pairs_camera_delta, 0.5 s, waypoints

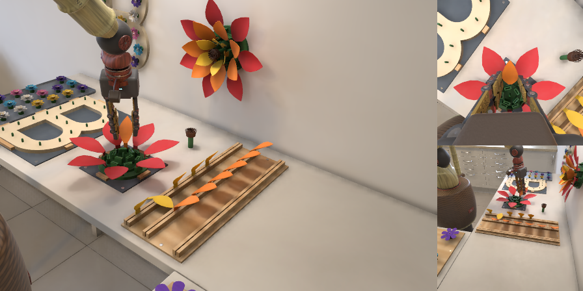R -256 -45 1155, -6 74 67, 100 -1 10, 37. Base. Camera 647, 6 -86 -51

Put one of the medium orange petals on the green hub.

position x=-1 y=+9 z=+3 rotation rx=-0.2 ry=+0.0 rz=+0.0 grip=-1 | base forward=+0 left=+0 turn_left=+0.0
